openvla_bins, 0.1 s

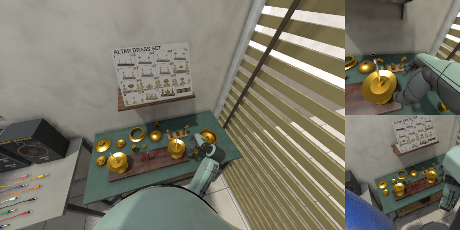R 110 204 818, -46 52 72, 24 -70 67, 39, tips 19 16 148, 19 95 150, 8 52 87, -13 49 77. Base. Head -12 46. Camera 902, 0 -69 -72

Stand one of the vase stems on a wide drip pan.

144 135 132 129 127 128 91 128 128 128 128 128 128 128 128 128 128 128 128 128 128 128 128 128
